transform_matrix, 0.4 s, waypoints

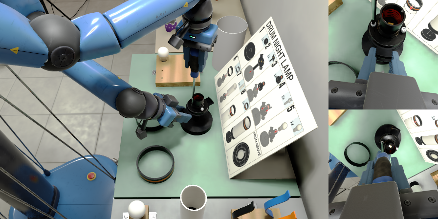R 584 118 1047, 1 0 -100, 90 -44 1, 30. L 550 70 881, 61 36 -71, 51 -86 0, 28. Base. Camera 525 -444 1554, -4 62 -78, 100 1 -5
right matrix: 0.444 0.896 0.015 0.584 0.896 -0.444 0.004 0.118 0.010 0.012 -1.000 1.047; gripper: 0.030
left matrix: 0.610 0.506 0.610 0.550 0.355 -0.862 0.361 0.070 0.709 -0.003 -0.705 0.881; gripper: 0.028
base: 0.000 0.000 0.000

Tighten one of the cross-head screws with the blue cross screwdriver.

right matrix: 0.987 0.157 0.020 0.584 0.157 -0.988 -0.010 0.118 0.019 0.013 -1.000 1.043; gripper: 0.020
left matrix: 0.609 0.506 0.610 0.550 0.356 -0.862 0.360 0.069 0.709 -0.002 -0.705 0.881; gripper: 0.000
